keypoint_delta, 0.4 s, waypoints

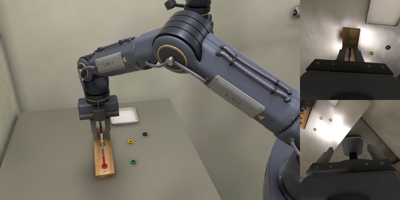R 125 323 796, 0 100 0, 56 0 83, 110. L -146 535 719, 1 100 0, 98 -1 19, 26. Camera 1411, 0 50 87, 100 0 0

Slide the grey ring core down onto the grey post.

R500499500499501499499501499 L500502500483500497517500503
